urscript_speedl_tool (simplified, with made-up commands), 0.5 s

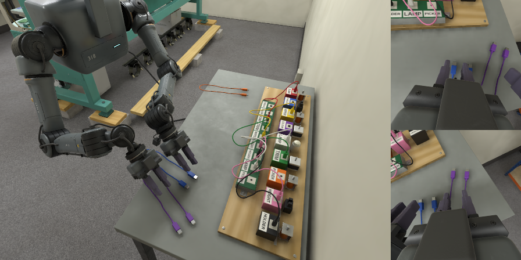R -109 646 401, 55 71 -44, -63 0 -78, 30. L -20 668 510, 55 71 -45, -63 0 -77, 30. Base. Camera 734, 0 69 72, 100 0 0

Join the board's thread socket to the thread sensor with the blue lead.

right: speedl(in_tool([0.000, 0.000, 0.000, 0.00, 0.00, 0.00]), a=5)
right: rq_move(174)
left: speedl(in_tool([-0.062, -0.003, 0.062, 0.01, 0.00, -0.01]), a=5)
left: rq_move(174)
set_base([0.000, 0.000, 0.000])
